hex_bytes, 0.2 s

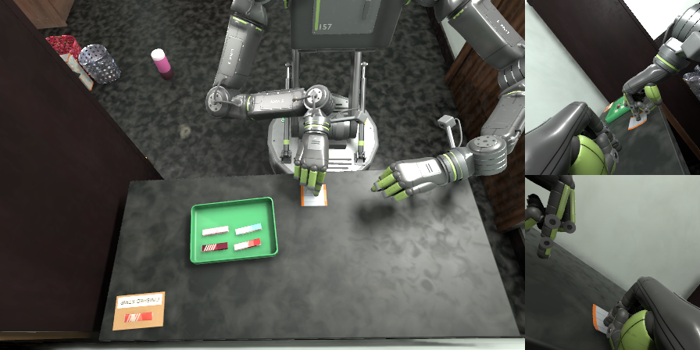R 68 722 311, -9 80 -59, -14 -60 -79, 0, tips 21 44 80, 17 47 124, 6 43 74, -10 40 66, -22 39 60. L 204 686 296, -58 80 -12, 79 60 16, 0, tips 21 -44 80, 18 -47 124, 6 -43 74, -10 -40 67, -22 -39 60. Base. Camera 1512, -8 89 45, 100 9 0

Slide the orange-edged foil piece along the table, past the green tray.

88E8288287F48087F6FFF8008008008008008008008008008008008008008008007FE8047FD800800800FFF800800800800800800800800800800800800800800800800800800
